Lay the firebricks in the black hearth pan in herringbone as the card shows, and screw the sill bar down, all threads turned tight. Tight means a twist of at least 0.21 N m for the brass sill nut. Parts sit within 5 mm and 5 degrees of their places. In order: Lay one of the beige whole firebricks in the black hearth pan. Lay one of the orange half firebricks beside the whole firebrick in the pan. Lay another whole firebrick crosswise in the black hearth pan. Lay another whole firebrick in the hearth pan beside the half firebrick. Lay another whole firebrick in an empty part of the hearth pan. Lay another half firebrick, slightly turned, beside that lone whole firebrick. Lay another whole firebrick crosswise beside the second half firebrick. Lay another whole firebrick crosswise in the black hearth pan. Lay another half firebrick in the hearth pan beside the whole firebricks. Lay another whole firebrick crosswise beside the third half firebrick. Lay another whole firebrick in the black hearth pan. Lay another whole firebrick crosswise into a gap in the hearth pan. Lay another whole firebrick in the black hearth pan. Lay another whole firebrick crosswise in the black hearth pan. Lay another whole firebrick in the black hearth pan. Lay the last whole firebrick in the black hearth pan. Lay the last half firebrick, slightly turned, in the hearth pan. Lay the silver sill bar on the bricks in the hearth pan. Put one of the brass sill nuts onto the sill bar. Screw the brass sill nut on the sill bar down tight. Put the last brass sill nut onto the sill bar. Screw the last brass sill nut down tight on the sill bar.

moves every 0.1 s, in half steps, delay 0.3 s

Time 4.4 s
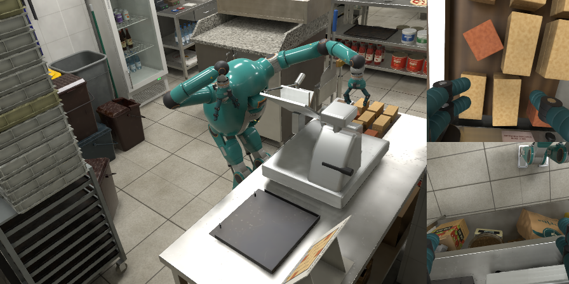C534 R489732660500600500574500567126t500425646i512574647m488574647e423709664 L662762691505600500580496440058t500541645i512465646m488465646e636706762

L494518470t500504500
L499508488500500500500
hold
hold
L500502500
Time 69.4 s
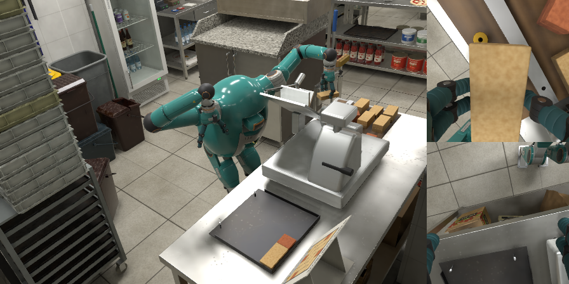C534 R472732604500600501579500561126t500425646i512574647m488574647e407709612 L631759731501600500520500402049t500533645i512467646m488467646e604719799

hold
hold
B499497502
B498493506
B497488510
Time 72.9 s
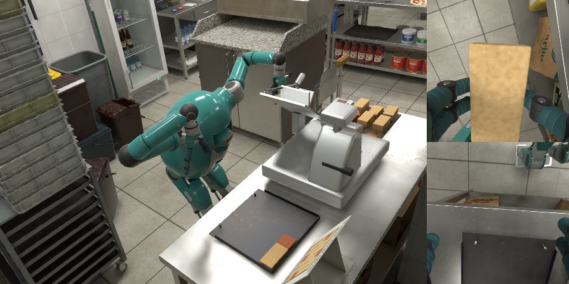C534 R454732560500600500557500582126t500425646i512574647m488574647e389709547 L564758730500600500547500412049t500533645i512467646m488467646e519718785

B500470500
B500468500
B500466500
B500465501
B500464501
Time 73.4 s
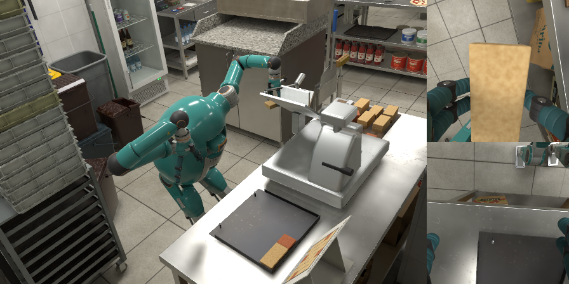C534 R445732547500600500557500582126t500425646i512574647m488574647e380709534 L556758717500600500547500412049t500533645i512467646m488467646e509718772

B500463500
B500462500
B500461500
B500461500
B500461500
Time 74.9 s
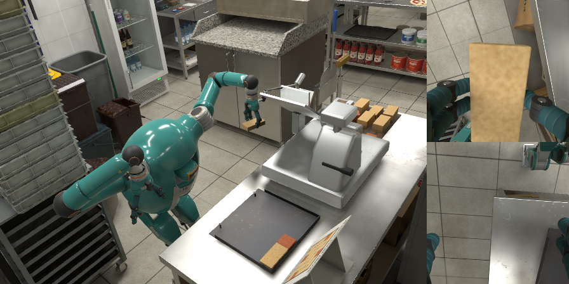C534 R410732496500600500557500582126t500425646i512574647m488574647e345709482 L520758665500600500547500412049t500533645i512467646m488467646e474718720

B500471500
B500473500
B500476500
B500478500
B500480500
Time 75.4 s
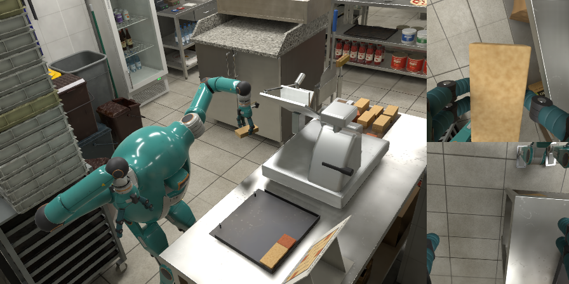C534 R400732482500600501557500582126t500425646i512574647m488574647e336709469 L511758651500600500547500412049t500533645i512467646m488467646e465718707

B500482500
B500485500
B500488500
B500491500
B500493500
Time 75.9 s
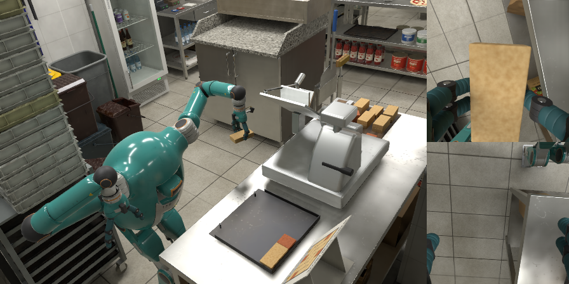C534 R394732472500600501557500582126t500425646i512574647m488574647e330709460 L504758642500600500547500412049t500533645i512467646m488467646e459718698

B500496500
hold
hold
L500498498
L501488480500504500500
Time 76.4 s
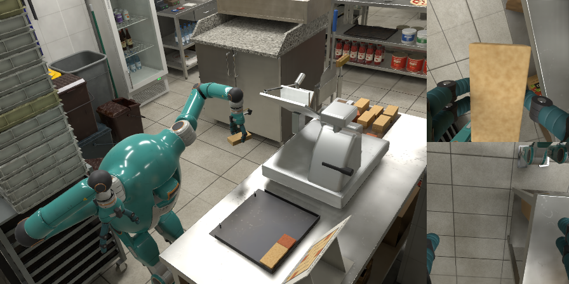C534 R392732469500600501557500582126t500425646i512574647m488574647e328709457 L502758638500600500547500412049t500533645i512467646m488467646e457718695

L501474456500508500500
L504460426500514500500
L506448400500520500500
L507444386500522500500
L505446382498524500500
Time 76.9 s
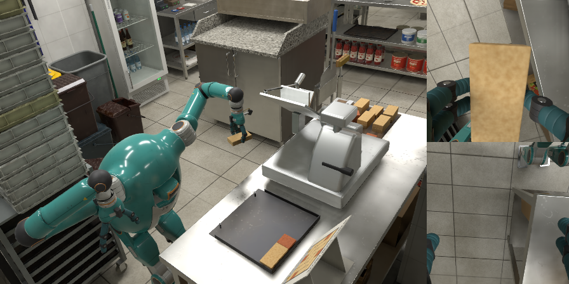C534 R392732469500600500557500582126t500425646i512574647m488574647e328709457 L502754632500600500543500410049t500533645i512467646m488467646e466714692

L505452378498524500500
L505458376500524500500
L506466374500526500500e577466386
L506472372498528500500e561466383
L506478372498528500500e549472379
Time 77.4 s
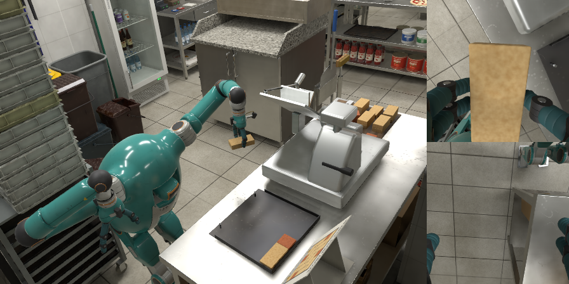C534 R392732469500600500557500582126t500425646i512574647m488574647e328709457 L504741600500600500522500403049t500533645i512467646m488467646e496705667

L504490372500528500500e542482374
L504500372500530500500e532490376
L506508372498532500500e519494379
L506524374498532500500
L503532376498530498500
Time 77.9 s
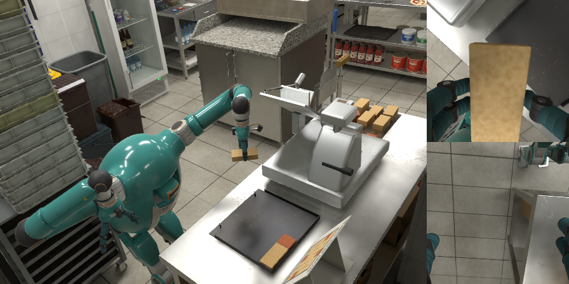C534 R392732469500600500557500582126t500425646i512574647m488574647e328709457 L505735565500600501496501400049t500533645i512467646m488467646e509698632

L503544380498530498500
L503556384498532500500
L505566390498530500500
L504574396498530498500
L504582402498530498500
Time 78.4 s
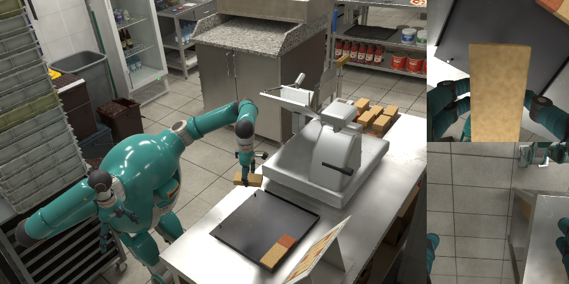C534 R392732469500600500557500582126t500425646i512574647m488574647e328709457 L506744530500600501466501406049t500533645i512467646m488467646e510703600

L504588408498528500500
L503594416498526500500
L502592426498524498500
L503572444498518498500
L504548462498512498500
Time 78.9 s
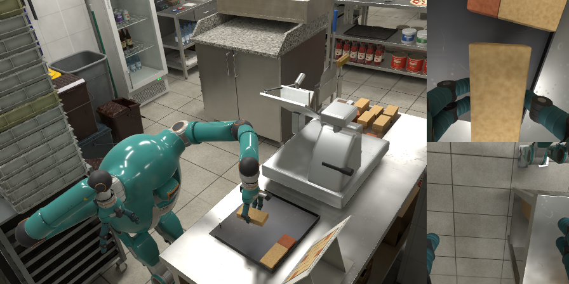C534 R392732469500600500557500582126t500425646i512574647m488574647e328709457 L507767503499600501442500419049t500533645i512467646m488467646e503717574

L503524482
L502508496498502500500
hold
hold
L499504510
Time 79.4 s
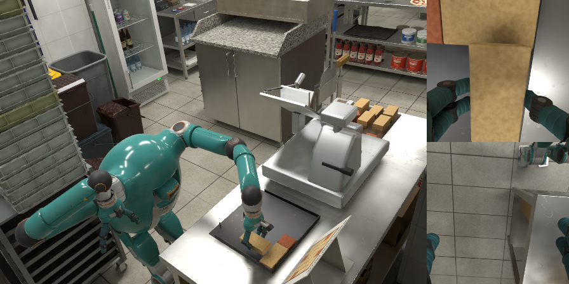C534 R392732469500600500557500582126t500425646i512574647m488574647e328709457 L507781491500600500432500427049t500533645i512467646m488467646e497724565

L499510520
L499518522
L499526516
L500532508
L502530500
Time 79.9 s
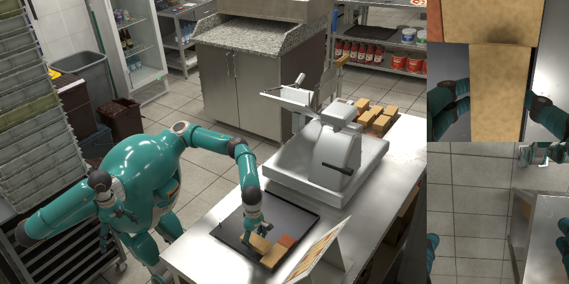C534 R392732469500600501557500582126t500425646i512574647m488574647e328709457 L507783494500600500432500427049t500533645i512467646m488467646e501725569

L502524496
L504516494t500481495i500516496m500516496
L504506496t500493499i500506499m500506499
Lt500501500i500499500m500499500
Lt500502500i500498500m500498500
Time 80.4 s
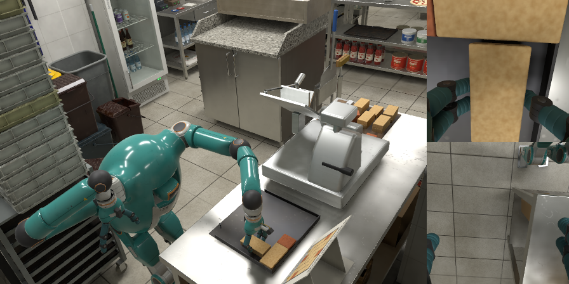C534 R392732469500600501557500582126t500425646i512574647m488574647e328709457 L507791495500600500432500427049t500533645i512467646m488467646e501729569

Lt500503500i500497500m500497500
hold
Li500498500m500498500
L502496502492500506500t500501500i500499500m500499500
L504492504485500513500t500501500e522498531
L506488506481500521500
